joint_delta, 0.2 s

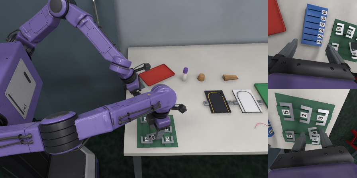R joints 108 14 50 55 100 93 -11, 629 -158 44, -7 -2 -100, 21 -98 0, 46. L joints 128 4 39 88 100 48 52, 605 32 67, 43 -3 -90, -6 -100 0, 94. Torso joints 647. Camera 511 -571 746, 6 69 -72, 99 -13 -4

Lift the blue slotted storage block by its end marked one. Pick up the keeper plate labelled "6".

R497498500492502506492494 L498501499499499498501500
